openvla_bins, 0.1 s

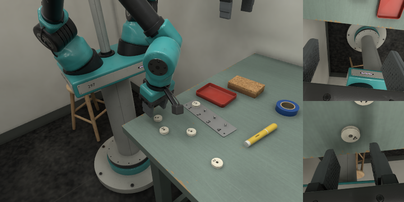R 10 19 680, -8 67 74, -75 44 -49, 46. L 279 -296 702, 9 81 58, -83 39 -40, 94. Camera 1258, -9 -81 -58

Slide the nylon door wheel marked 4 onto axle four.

128 131 130 128 128 128 126 128 128 128 128 128 128 255
